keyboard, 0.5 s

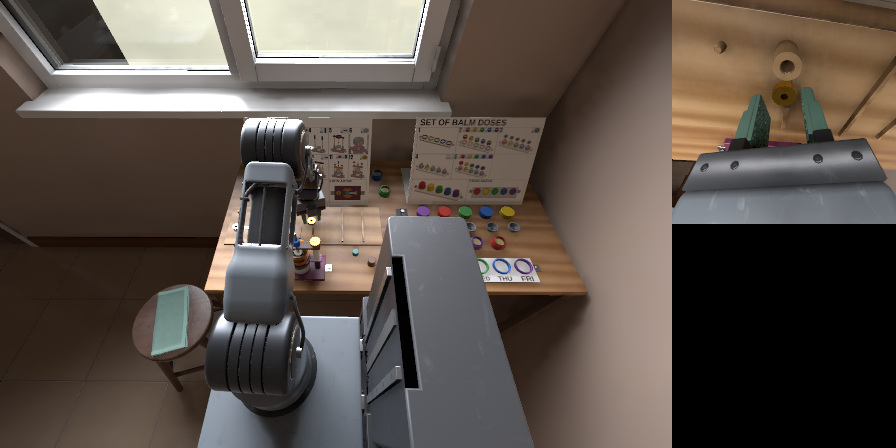R -85 769 585, 0 100 0, 95 0 30, 37. Base. Head -89 54. Camera 1546, 0 81 58, 100 0 0

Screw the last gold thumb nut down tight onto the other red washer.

> f20 x17
